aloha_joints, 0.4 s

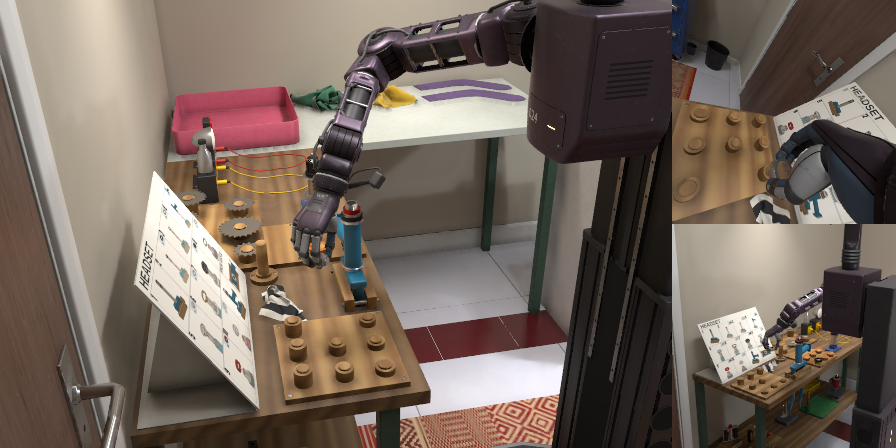R joints 73 51 -105 108 51 -33 29, 465 -106 957, 0 0 -100, 69 73 0, 25, tips 12 20 104, 18 56 105, 3 59 106, -10 51 103, -24 52 92. Torso joints 800. Base. Camera 611 913 1557, -15 -88 -46, -98 19 -4
[1.278, 0.881, -1.833, 1.893, 0.888, -0.583, 0.512, 0.31, 0.012, 0.020, 0.104, 0.018, 0.056, 0.105, 0.003, 0.059, 0.106, -0.010, 0.051, 0.103, -0.024, 0.052, 0.092, 0.800, 0.000, 0.000, 0.000]

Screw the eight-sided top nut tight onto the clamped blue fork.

[1.519, 0.986, -2.048, 1.911, 1.536, -0.467, -0.280, 0.12, 0.013, 0.037, 0.099, 0.017, 0.048, 0.103, 0.003, 0.052, 0.103, -0.010, 0.052, 0.103, -0.024, 0.052, 0.092, 0.800, 0.000, 0.000, 0.000]
